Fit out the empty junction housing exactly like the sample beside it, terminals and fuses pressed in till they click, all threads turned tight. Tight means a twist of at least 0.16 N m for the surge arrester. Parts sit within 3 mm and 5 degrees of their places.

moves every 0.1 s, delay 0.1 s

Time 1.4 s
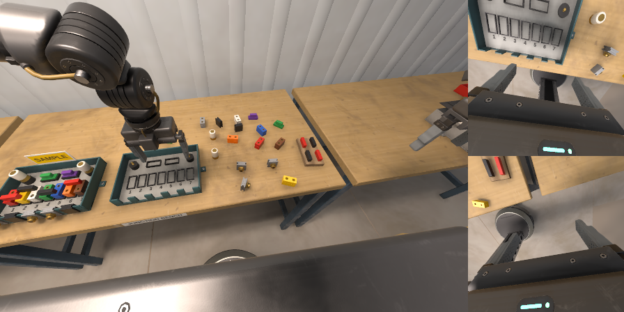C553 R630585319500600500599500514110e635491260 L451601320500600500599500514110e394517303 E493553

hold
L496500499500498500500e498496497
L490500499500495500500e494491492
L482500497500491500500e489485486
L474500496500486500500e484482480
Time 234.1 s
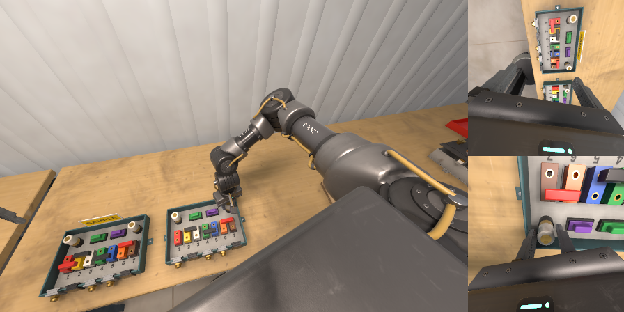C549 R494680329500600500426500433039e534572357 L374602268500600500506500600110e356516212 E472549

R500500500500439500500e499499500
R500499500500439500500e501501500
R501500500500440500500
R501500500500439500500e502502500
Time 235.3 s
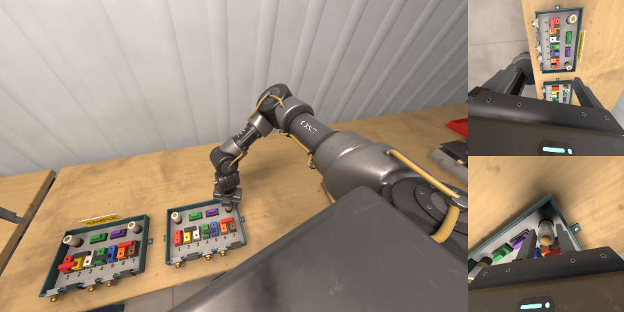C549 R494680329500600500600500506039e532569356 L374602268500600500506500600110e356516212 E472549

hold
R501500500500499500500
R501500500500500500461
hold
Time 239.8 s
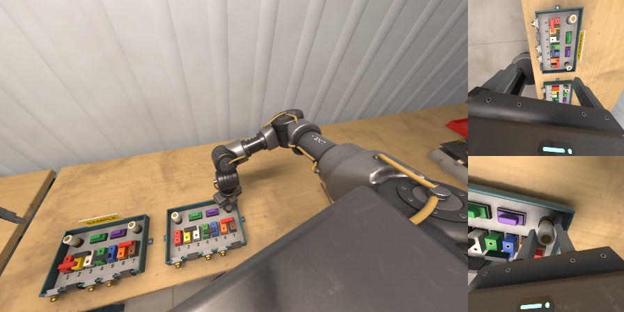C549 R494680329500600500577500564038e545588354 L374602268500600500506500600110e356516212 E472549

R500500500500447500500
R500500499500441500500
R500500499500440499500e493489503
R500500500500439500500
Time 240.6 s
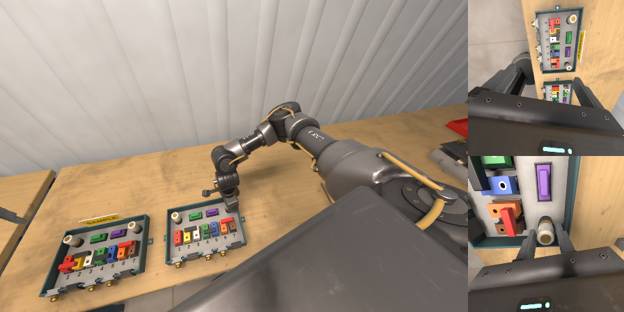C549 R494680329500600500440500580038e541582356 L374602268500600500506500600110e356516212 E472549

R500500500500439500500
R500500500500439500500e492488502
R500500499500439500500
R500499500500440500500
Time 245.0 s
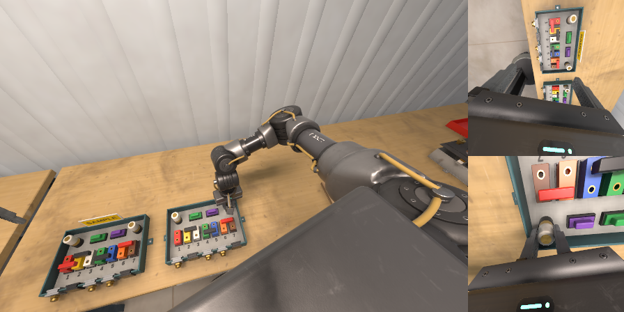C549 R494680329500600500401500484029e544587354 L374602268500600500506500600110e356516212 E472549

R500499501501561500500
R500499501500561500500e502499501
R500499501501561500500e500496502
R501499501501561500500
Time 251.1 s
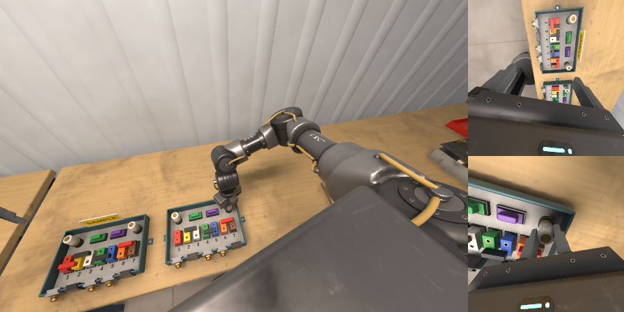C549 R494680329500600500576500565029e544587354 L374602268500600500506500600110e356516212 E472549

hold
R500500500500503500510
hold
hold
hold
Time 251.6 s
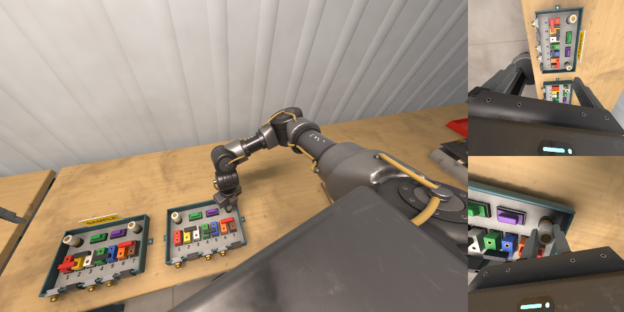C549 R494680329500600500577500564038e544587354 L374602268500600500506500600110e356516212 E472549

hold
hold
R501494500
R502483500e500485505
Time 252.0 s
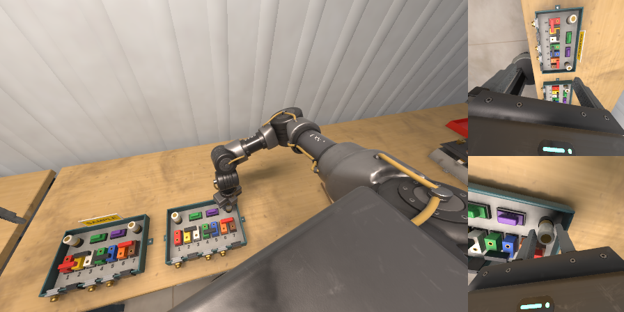C549 R494679329500600500577500563039e544587354 L374602268500600500506500600110e356516212 E472549

R511476502500501500500e506473509
R528475506500504500500e524470511
R546482509500506500493e544479508
R556491512500508500500e559487504
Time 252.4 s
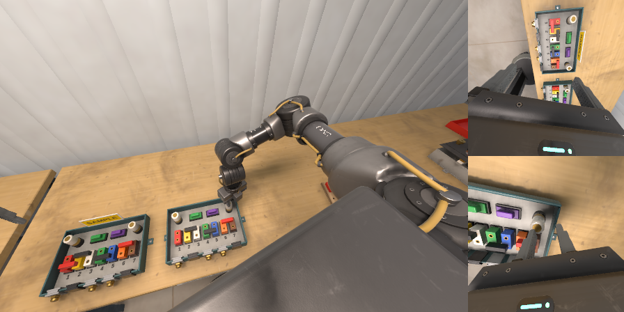C548 R504670332500600500580500560038e553577358 L374602268500600500506500600110e357516212 E472549

R561498513500508500500
R562500513500508500500
R561500512500508500500
R560500513500508500500
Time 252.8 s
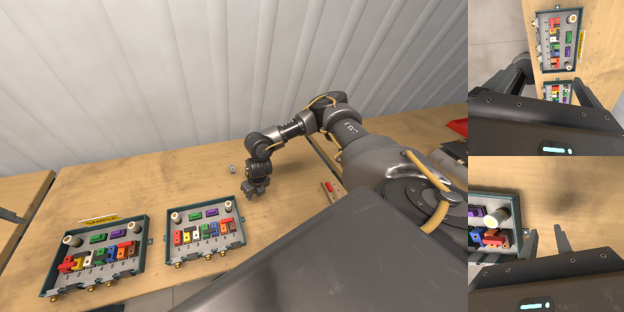C549 R527670337500600500586500550032e579575356 L374602268500600500506500600110e356516212 E472549

R560500512500509500500
R561500512500509500500
R561500513500509500500e557486471
R560500513500508500500
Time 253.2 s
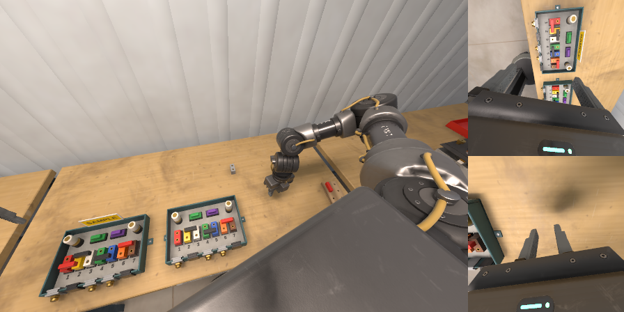C549 R551670342499600500592500540032e604570346 L374602268500600500506500600110e356516212 E472549

R560500513500508499500
R560500512500508499500
R560500513500508500500
R561500513500508500500
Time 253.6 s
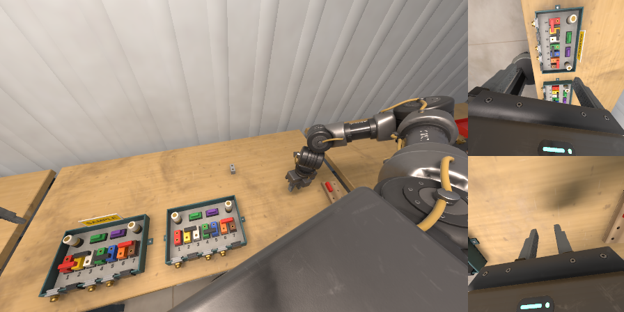C549 R574670347500600500596500529032e623565332 L374602268500600500506500600110e356516212 E472549

R562500513500509500500
R561500513500509500500
R560499513500508500500
R560499513500508500500
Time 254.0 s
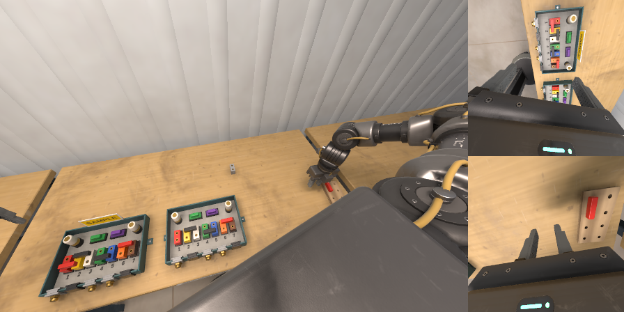C549 R598670353500600500598501518032e633561320 L374602268500600500506500600110e356516212 E472549

R556503512501508500500
R549509510501507499500
R536516507500505499500
R519520505
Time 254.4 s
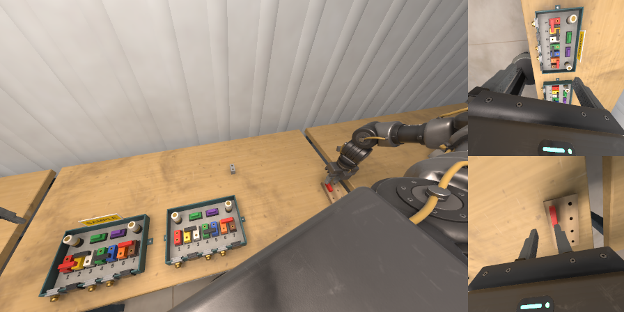C548 R618673357500600500600500509032e636560317 L374602268500600500506500600110e356516212 E472549

R507518502
R501511501
R500505500
hold
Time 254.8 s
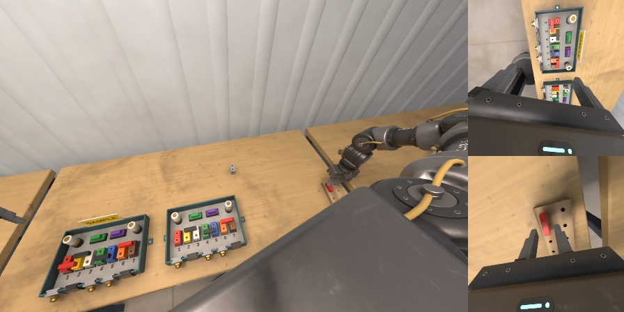C549 R620678358500600500600500508032e634562319 L374602268500600500506500600110e356516212 E472549

hold
hold
hold
R499507500
R499515500
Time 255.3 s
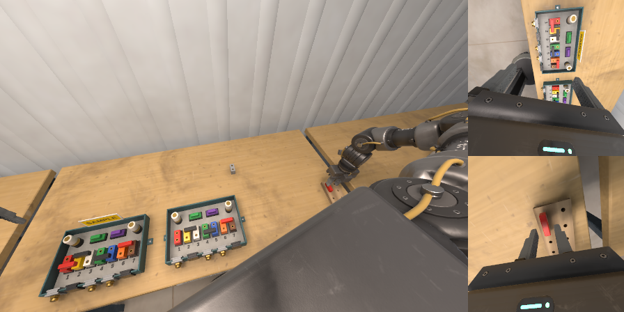C549 R620679358500600500600500508032e634563319 L374602268500600500506500600110e356516212 E472549

R500520500500499500500
R500519501
R500513501
hold
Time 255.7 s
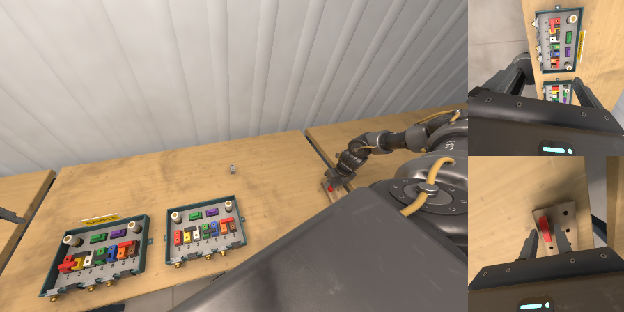C549 R620686358500600500600500509032e631566323 L374602268500600500506500600110e356516212 E472549

hold
R500499499501500500468
hold
hold
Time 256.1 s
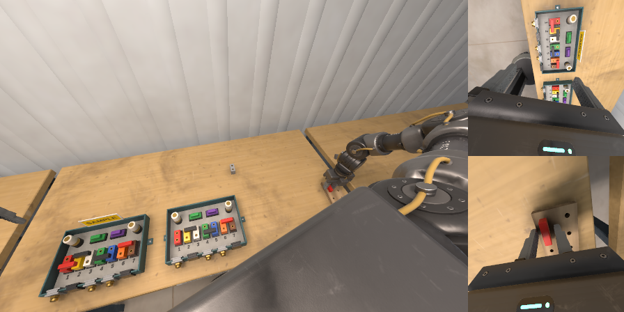C549 R620687358500600500600500509031e631566323 L374602268500600500506500600110e356516212 E472549

hold
hold
hold
R500498500
R500490500
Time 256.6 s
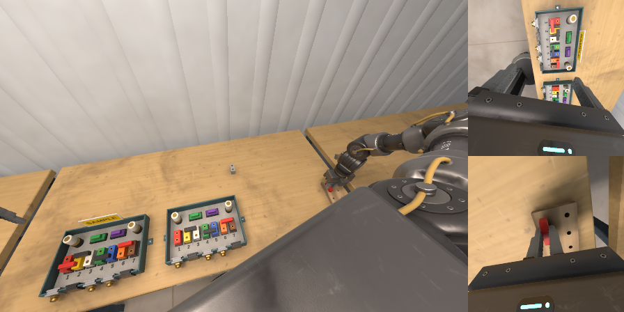C549 R620686358500600500600500509013e631566323 L374602268500600500506500600110e356516212 E472549

R500478500
R499462500
R496453497499498500500
R481458492499494500500
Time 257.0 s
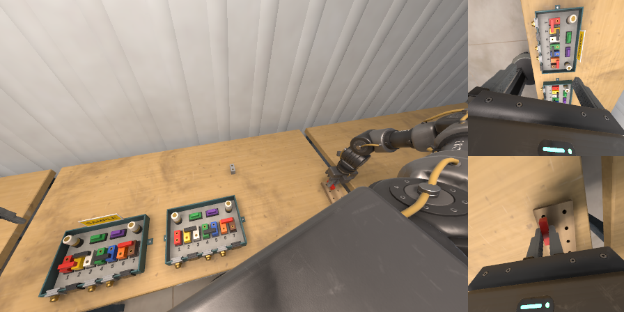C549 R620676358500600501600500509013e636560316 L374602268500600500506500600110e356516212 E472549

R464470487499489500500
R450485483500486500500
R444495482500485500500
R442500480500484500500
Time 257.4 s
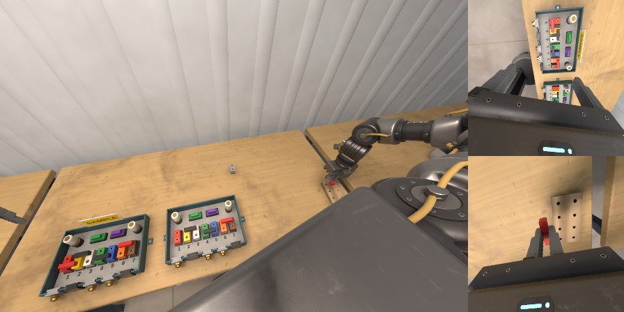C548 R605666353500600501597500524013e636559316 L374602268500600500506500600110e356516212 E472549

R443500480499483500500
R443500479499483501500e480508529
R442500479499484501500
R442499481500484500500
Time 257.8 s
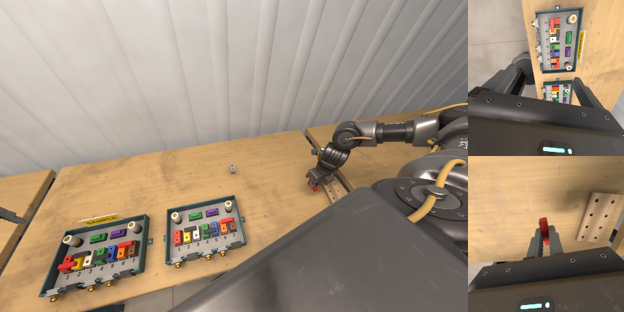C549 R583666344500600500589500545013e628562327 L374602268500600500506500600110e356516212 E472549

R443500479500484500500
R442500479500483500500
R444500479499484500500
R443500480499484500500e441513540
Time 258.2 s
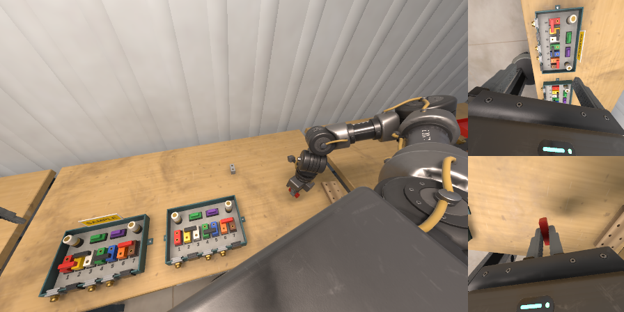C549 R560666336500600500577500564013e611568341 L374602268500600500506500600110e356516212 E472549

R443500480500484500500e435513537
R442500480500483500500e428513533
R442500479500484500500e425512528
R443500480500484500500e420502524
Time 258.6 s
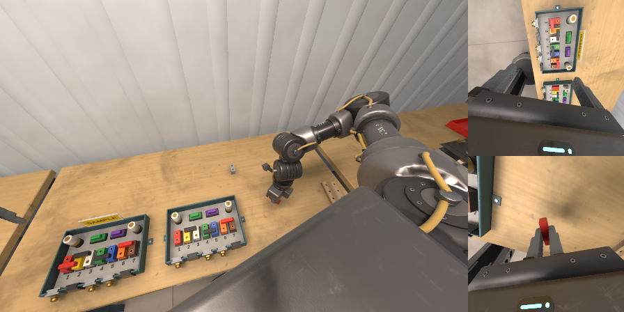C549 R538666328500600500561500579013e584574354 L374602268500600500506500600110e356516212 E472549

R443499480500484500500e418498518
R443499480500483500500e419499510
R444500479500484500500e419494503
R443500479500484501500e423493497
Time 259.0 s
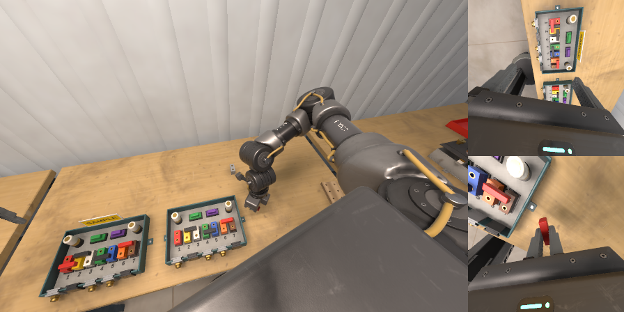C549 R516666320500600500542500591013e551573359 L374602268500600500506500600110e356516212 E472549

R443499480500484501500e429495491
R444500480499484500500e437500486
R443499480500483500500
R443499480500483500500
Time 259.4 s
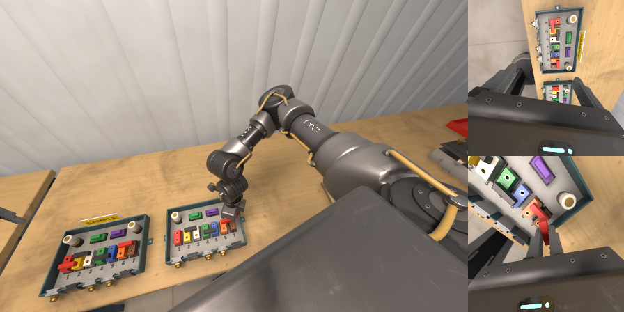C549 R494666312500600500521500598013e525571354 L374602268500600500506500600110e356516212 E472549

R443500480500484501500
R444500480500484501500
R444500480500484501500
R444499480500484500500e452496469
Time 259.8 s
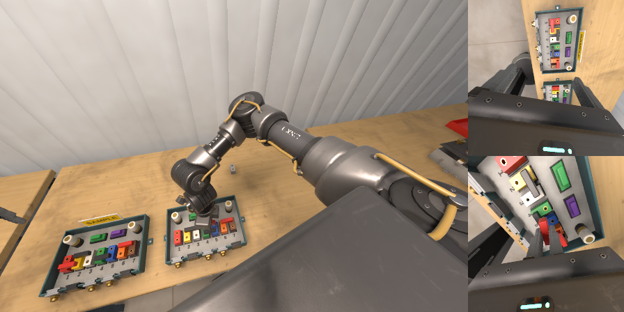C549 R471666304500600500498500600013e505572344 L374602268500600500506500600110e356516212 E472549

R446501481500485500500e456496468
R456509484500487501500e465501471
R467518488500490501500e475511475
R483525495e489521484
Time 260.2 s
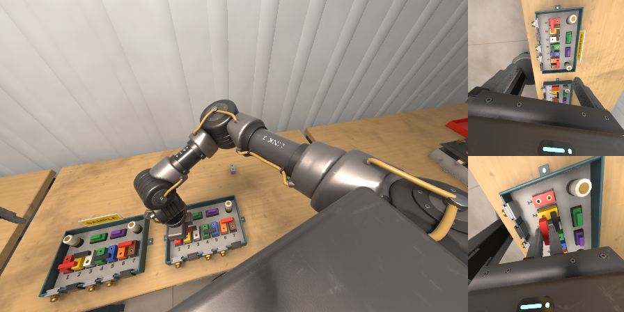C548 R452668297500600500479500598013e491573333 L374602268500600500506500600110e356516212 E472549

R494525499e498523491
R500516501e501516496
R501506500
hold
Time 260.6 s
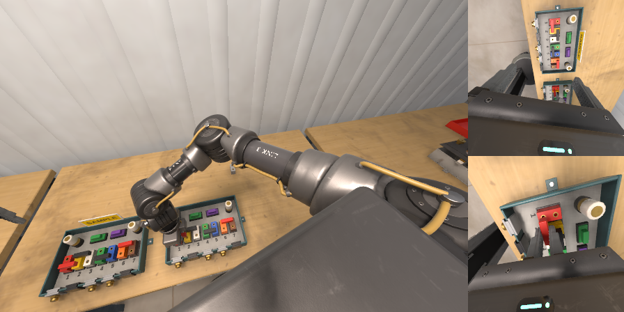C549 R448676295500600500477500597013e490579330 L374602268500600500506500600110e356516212 E472549

hold
hold
hold
hold
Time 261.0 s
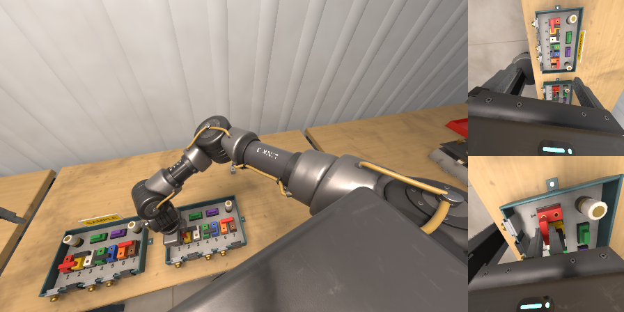C549 R449676295500600500477500597013e490579330 L374602268500600500506500600110e356516212 E472549

hold
hold
R501502500
R501505500
R501507501
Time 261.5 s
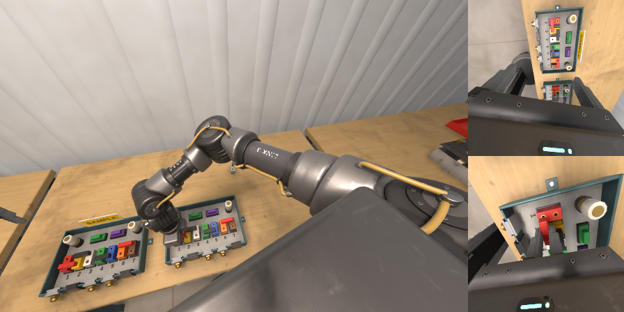C549 R449676295500600500477500597013e490580330 L374602268500600500506500600110e356516212 E472549

R501507501
R501509500
R501511499
R500513499
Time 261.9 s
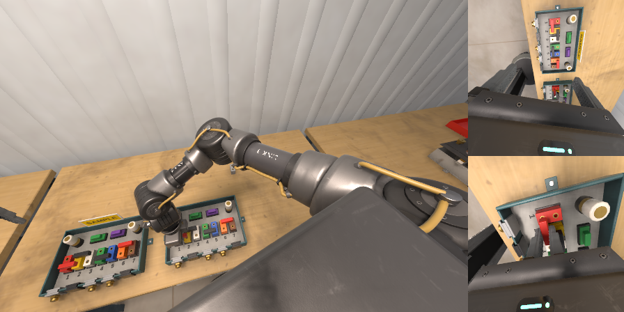C548 R448678296499600500477500597013e490581330 L374602268500600500506500600110e356516212 E472549

R500515500500499498500
hold
R499508501
hold
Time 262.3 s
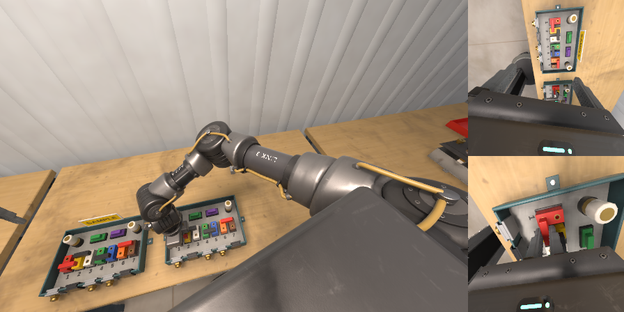C549 R449681296500600500476500597013e491583329 L374602268500600500506500600110e356516212 E472549

hold
hold
R500503500500500500510
hold
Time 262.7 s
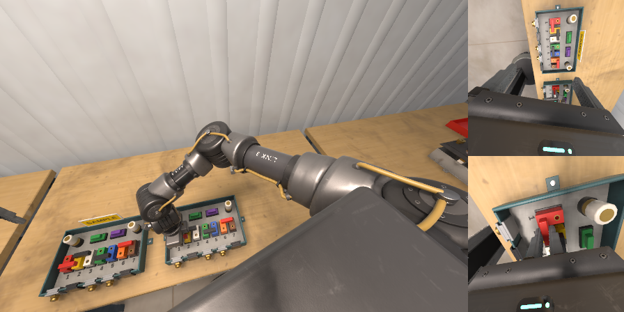C548 R448681296499600500476500597013e490583329 L374602268500600500506500600110e356516212 E472549

hold
hold
R501494500
R501483500
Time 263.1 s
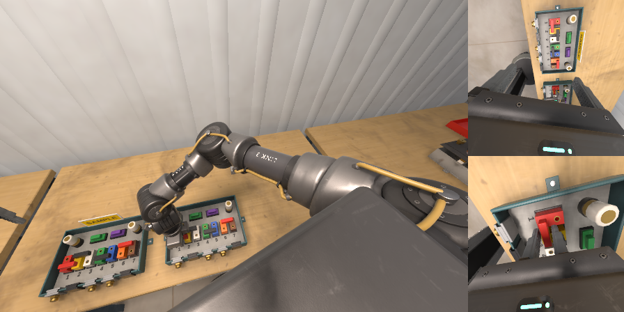C549 R449682295500600500476500597023e491583329 L374602268500600500506500600110e356516212 E472549

R503474508
R507469522
R513475538500501499503
R517487550
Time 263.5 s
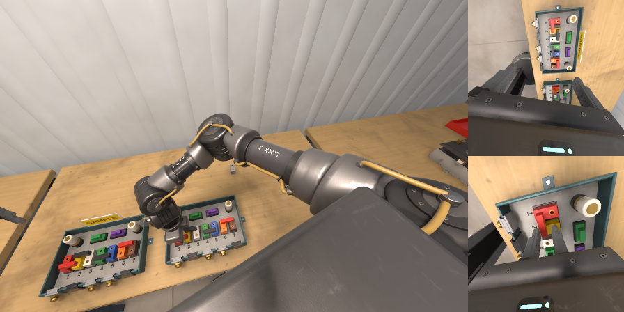C548 R451672301499600500476499597023e495575336 L374602268500600500506500600110e356516212 E472549

R518501549e529492524
R515512541e522499516
R509521526
R504528513
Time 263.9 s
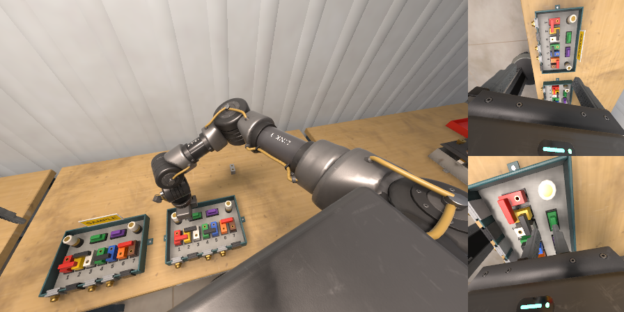C549 R456673318500600500477500597026e503574342 L374602268500600500506500600110e356516212 E472549

R501530504
R500529500
R500521500
R501511500
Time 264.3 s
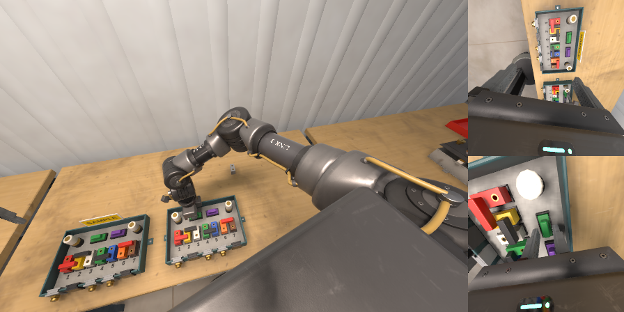C549 R457684320500600500477500597026e504582340 L374602268500600500506500600110e356516212 E472549

hold
R500500500
R500499500500500500474
hold
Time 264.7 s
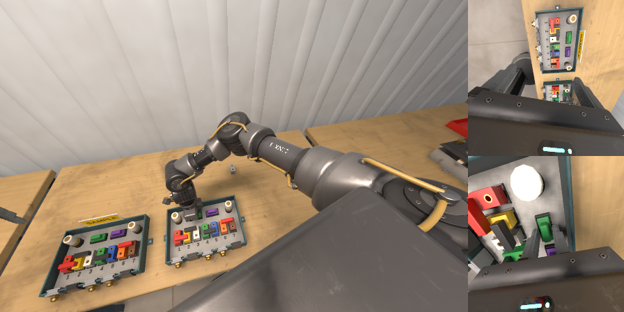C549 R457686320500600500477500597026e504583340 L374602268500600500506500600110e356516212 E472549

R500500500
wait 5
R500499501
R500498501
hold
hold
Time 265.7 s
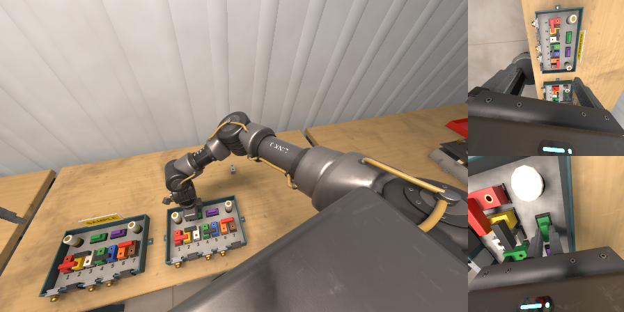C549 R457686320500600500476500597013e504583340 L374602268500600500506500600110e356516212 E472549

R500498501500500501510
hold
R500498500
hold
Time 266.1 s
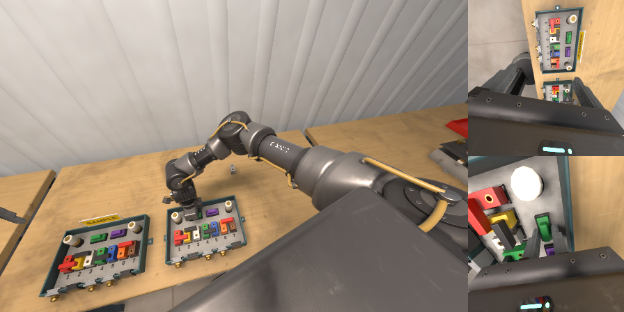C549 R457685321499600500476500597023e504582341 L374602268500600500506500600110e356516212 E472549

R500495500
R500485500
R500471501
R500457504e501468510
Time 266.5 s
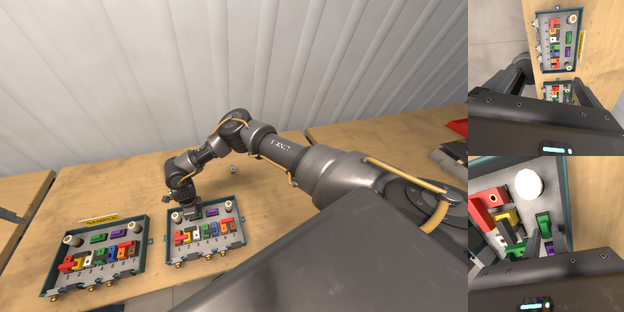C549 R457680321499600500476500597023e505579342 L374602268500600500506500600110e356516212 E472549

R497453515
R494458530
R493469544500500499540
R491476554500500499540
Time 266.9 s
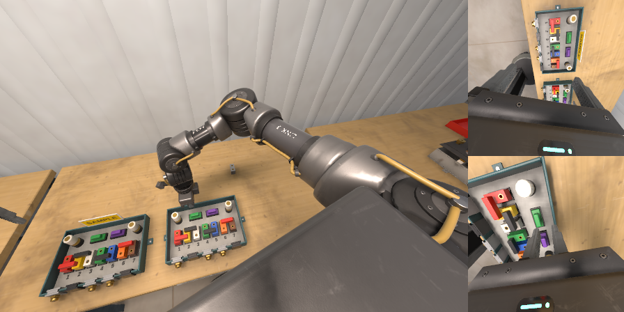C548 R455663331500600500476500597023e507566347 L374602268500600500506500600110e356516212 E472549

R490482556500500500540
R490484554500500500540
R492486546500500500540e494488496
R494488537501500500540e492488495
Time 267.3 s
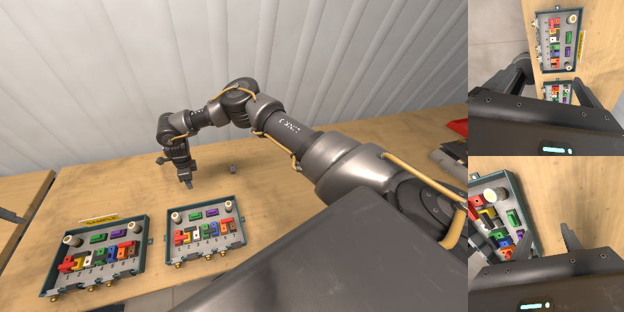C549 R451657351500600500476500597070e506561346 L374602268500600500506500600110e356516212 E472549

R496492523501500500540e494494496
R498496511
hold
hold
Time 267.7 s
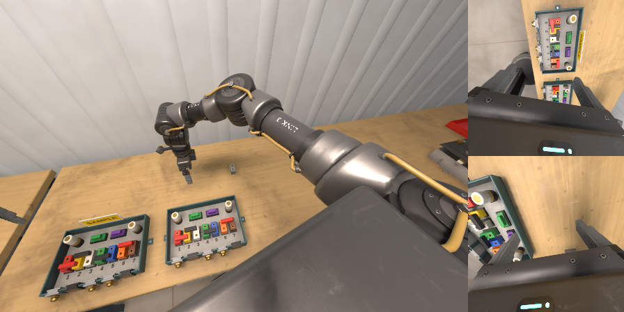C549 R450655358500600500476500597110e504559345 L374602268500600500506500600110e356516212 E472549

hold
hold
R500500500
hold
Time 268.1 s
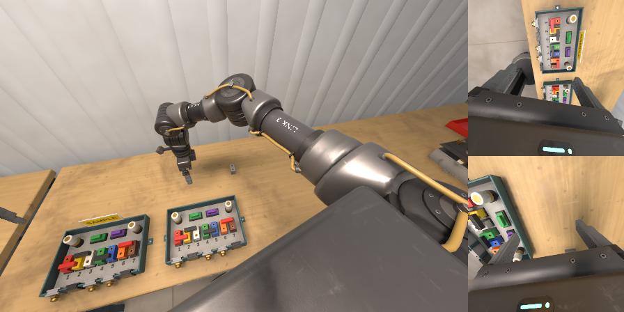C549 R450655358500600500476500597110e504559345 L374602268500600500506500600110e356516212 E472549

hold
hold
hold
hold
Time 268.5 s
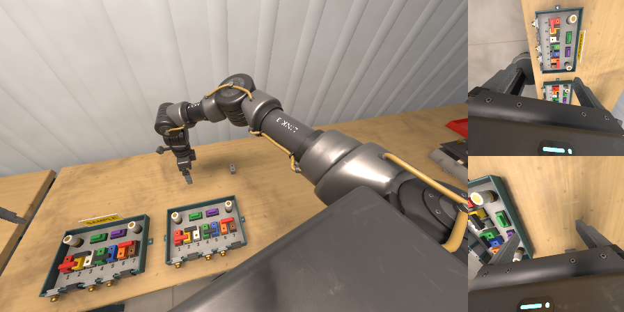C549 R450655358500600500476500597110e504559345 L374602268500600500506500600110e356516212 E472549

done
